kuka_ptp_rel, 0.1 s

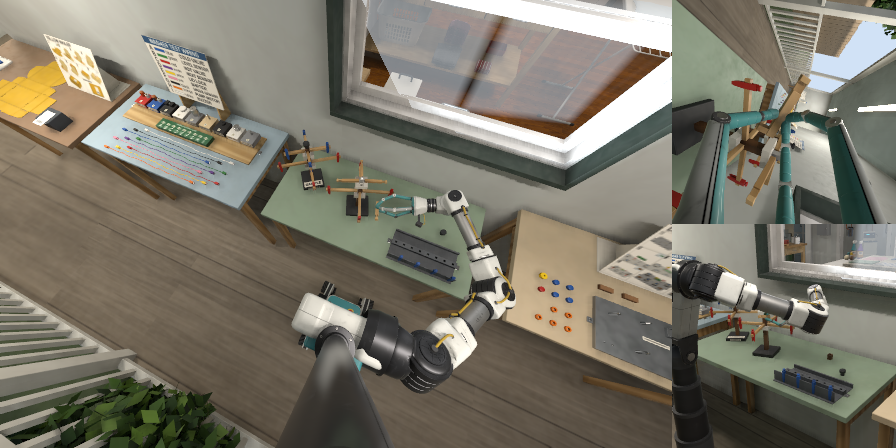R joints 58 40 -62 84 139 -72 -65, 527 20 278, -30 92 -25, 20 32 93, 5, tips 0 -15 198, 3 5 199, -3 5 199. Torso joints 423. Base. Camera 38 13 1179, 35 15 -92, 39 -92 -1

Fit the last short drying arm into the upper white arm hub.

PTP_REL {A1 -0.36, A2 -4.19, A3 1.75, A4 -4.86, A5 0.85, A6 -1.91, A7 -4.64}
GRIP(64.1)
